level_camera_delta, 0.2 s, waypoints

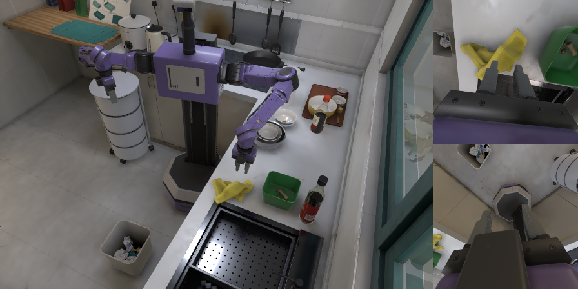R -489 824 1150, 0 100 0, -54 0 84, 60. L 128 970 832, 0 100 0, 93 0 -38, 30. Base. Camera 1899, 1 70 71, 100 -2 0

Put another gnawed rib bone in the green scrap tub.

R502500499500500500500 L502501500500500500500 B500500538
